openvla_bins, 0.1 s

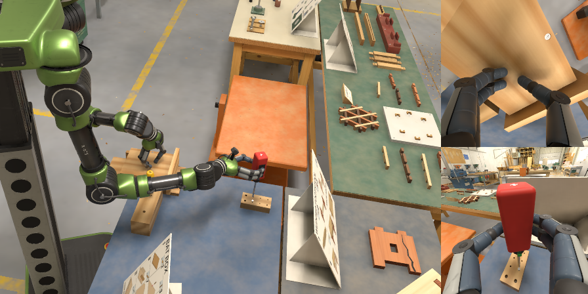R 138 75 1670, 94 7 33, 22 61 -76, 35, tips 0 -23 142, 12 29 147, -12 29 147. L -276 63 1819, -10 77 63, 78 -34 53, 16, tips 0 14 141, 12 -19 143, -12 -20 143. Base. Camera 2108, 9 -76 -64

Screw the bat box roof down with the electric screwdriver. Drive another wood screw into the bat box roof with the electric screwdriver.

128 129 129 128 128 128 40 128 128 128 128 128 128 128 128 128 128 128 128 128 128 128 65 128 128 128 128 128 128 128 128 128 128 128 128
